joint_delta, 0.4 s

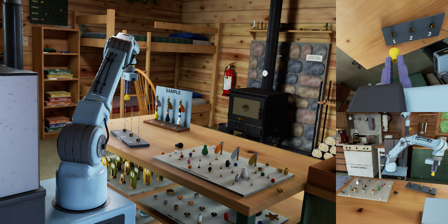R joints -36 46 18 50 -45 103 33, 529 436 207, -1 -1 -100, -27 -96 1, 11. Torso joints 465. Base. Camera -426 -871 432, 67 72 -19, 74 -67 6

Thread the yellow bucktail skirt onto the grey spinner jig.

R509501528524492474530498 T501 B500500500
